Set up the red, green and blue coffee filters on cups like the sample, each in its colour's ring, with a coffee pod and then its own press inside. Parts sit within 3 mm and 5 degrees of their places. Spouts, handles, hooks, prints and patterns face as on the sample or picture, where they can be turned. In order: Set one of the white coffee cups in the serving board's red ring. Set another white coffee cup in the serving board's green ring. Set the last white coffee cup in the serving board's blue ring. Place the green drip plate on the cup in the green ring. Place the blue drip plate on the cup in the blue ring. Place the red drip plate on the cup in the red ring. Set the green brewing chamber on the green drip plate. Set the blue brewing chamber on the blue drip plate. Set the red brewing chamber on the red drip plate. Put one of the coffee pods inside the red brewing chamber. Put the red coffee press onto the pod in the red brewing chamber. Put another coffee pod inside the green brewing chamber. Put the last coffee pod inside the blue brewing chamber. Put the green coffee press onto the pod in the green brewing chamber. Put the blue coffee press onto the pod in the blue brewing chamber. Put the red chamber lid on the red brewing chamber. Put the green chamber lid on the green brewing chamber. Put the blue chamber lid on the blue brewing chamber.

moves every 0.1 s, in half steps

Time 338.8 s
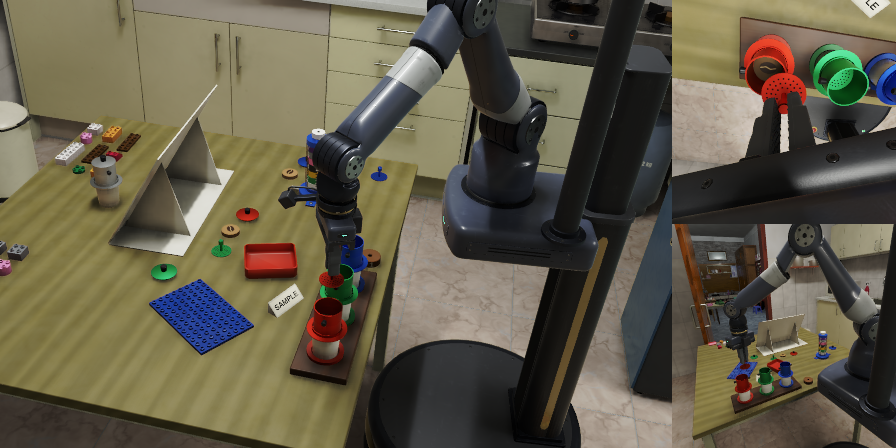C534 R509705513500600500478500597010e559595559

B507514500
hold
R503498503
hold
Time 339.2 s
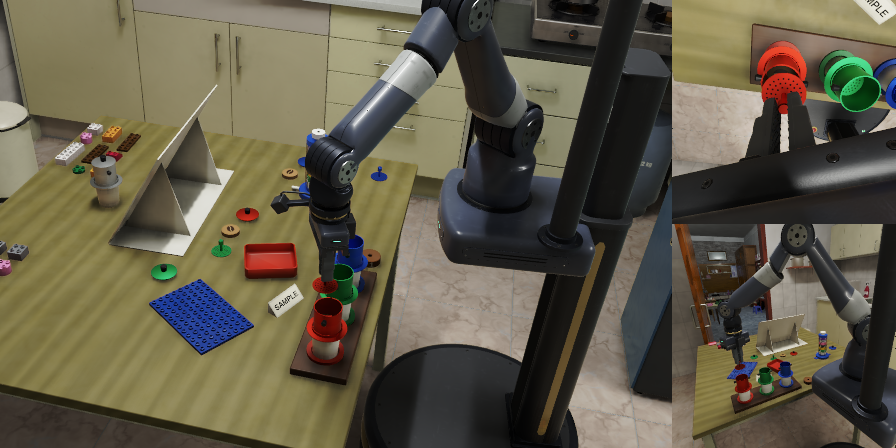C534 R507705510500600499478501597010e557595556

hold
R502502500
R506510499
R511522495
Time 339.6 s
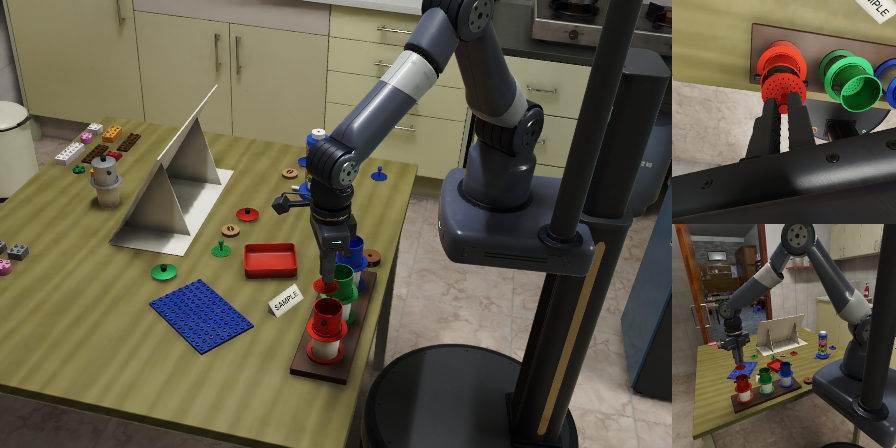C534 R508705510500600499478501597010e557596555

R509532496
R506538499
R502536500
R502532502
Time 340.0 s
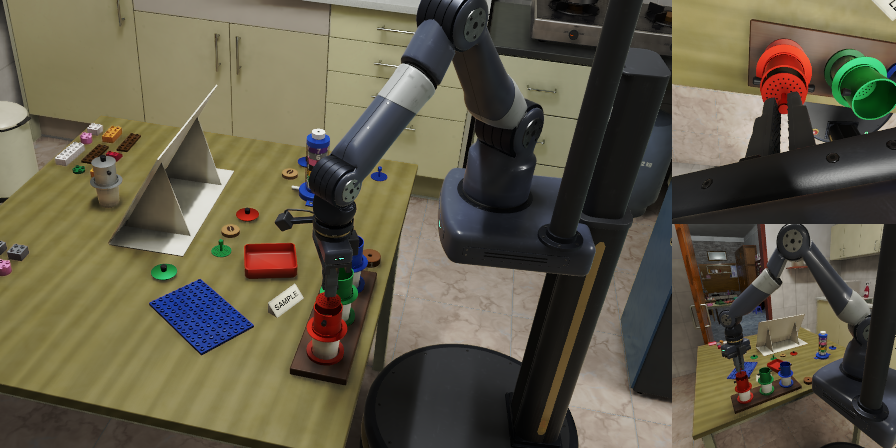C534 R509714509500600500478500597010e554599552

R500526502
R500520502
R500518502
R502518502
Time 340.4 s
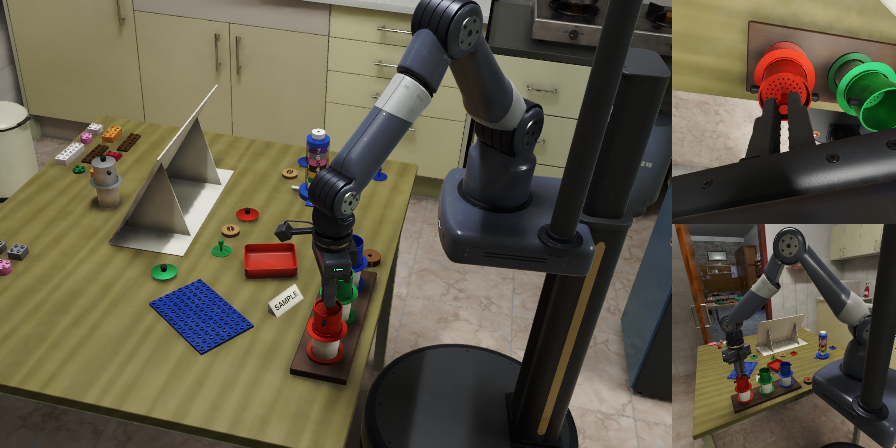C534 R509719509500600499478501597010e552602550

R502520502
R500520502
R500518502
R500516502
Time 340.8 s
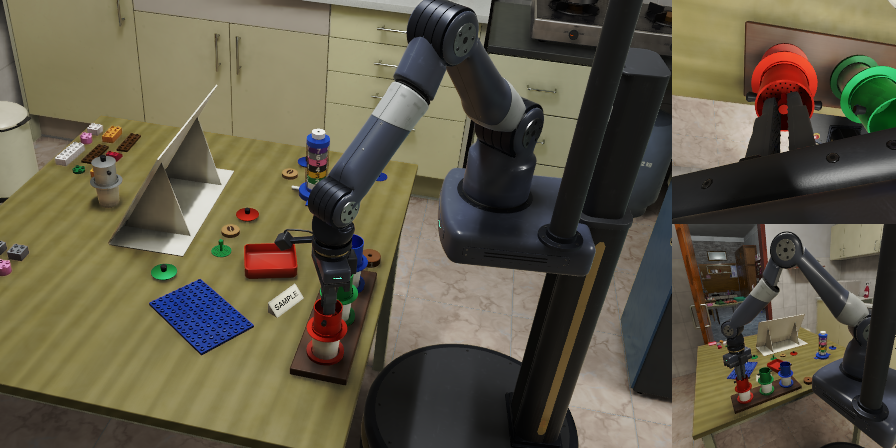C534 R509724509500600500478500597010e551604549

hold
hold
R502498502
hold
hold
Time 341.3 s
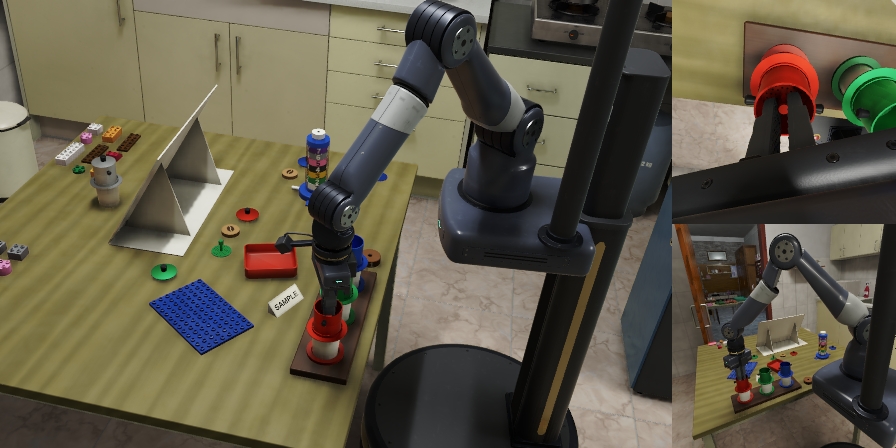C534 R509725509500600499478501597010e550605548

hold
R500498502500500500509
hold
hold
hold
